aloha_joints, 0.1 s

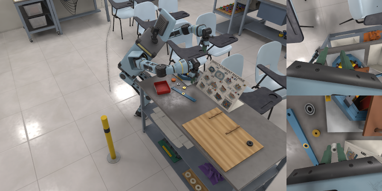R joints 139 30 -94 68 -81 96 -120, 645 -227 79, 0 0 -100, 37 93 0, 18. L joints 149 21 -93 58 105 -104 71, 637 181 188, 1 -1 -100, 54 -84 1, 40. Torso joints 252. Base. Camera 956 -1867 1395, -34 66 -67, 91 42 -4
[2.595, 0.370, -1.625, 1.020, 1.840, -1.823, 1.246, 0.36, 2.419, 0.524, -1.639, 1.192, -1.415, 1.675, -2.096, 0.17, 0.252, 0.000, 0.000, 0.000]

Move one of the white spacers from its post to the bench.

[2.592, 0.371, -1.626, 1.020, 1.839, -1.822, 1.245, 0.36, 2.372, 0.587, -1.665, 1.238, -1.439, 1.616, -2.119, 0.08, 0.253, 0.000, 0.000, 0.000]
